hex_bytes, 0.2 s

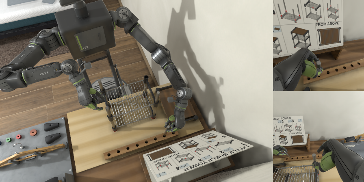R -176 821 376, 62 79 -3, -5 0 -100, 22, tips 15 21 124, 15 73 125, 6 43 73, -10 41 65, -22 39 59. L 165 1028 313, -55 81 -21, -36 0 93, 2, tips 15 -33 124, 16 -57 125, 6 -44 69, -10 -40 61, -21 -40 55. Base. Camera 1208, -1 88 47, 100 1 0

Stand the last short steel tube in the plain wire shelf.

7FC8007FB800800800C618008008008008008008008008008008008008008008008CC93464C7957FA899FFF8017E67FF8048257F68008007F08007FF7F17FA8037EC800800800
